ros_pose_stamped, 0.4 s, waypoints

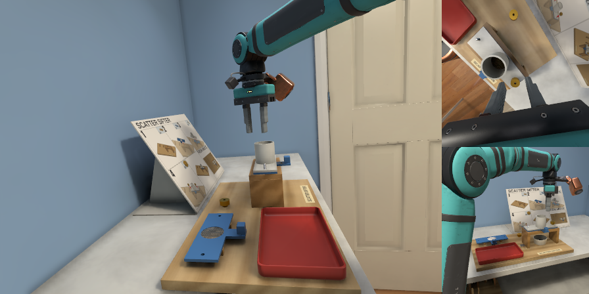R 761 4 205, 0 0 -100, 88 47 0, 38. Camera 162 400 279, 90 -41 -16, -43 -90 -10
pose: {position: {x: 0.7609, y: 0.0036, z: 0.2048}, orientation: {x: -0.516, y: -0.857, z: -0.002, w: 0.001}}
gripper: {position: 0.0382}

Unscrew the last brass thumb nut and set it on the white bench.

pose: {position: {x: 0.7683, y: -0.0237, z: 0.1931}, orientation: {x: -0.641, y: -0.768, z: 0.001, w: 0.000}}
